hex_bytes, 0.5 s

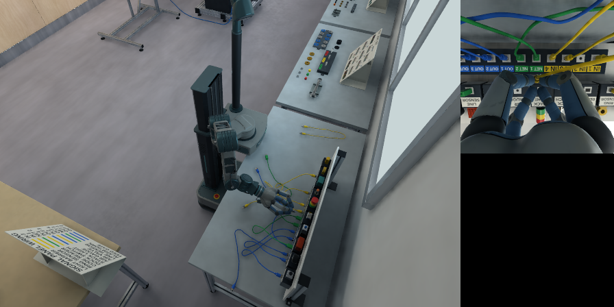R 285 1264 588, 87 28 -40, 48 -68 56, 13, tips 0 -19 157, 18 0 158, 0 13 154, -13 0 154. Base. Camera 1385, -1 81 59, 100 1 0

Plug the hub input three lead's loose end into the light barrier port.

87276E94E81D7ED811EF38007DF80F82380081780081A80A7E880080F800800800
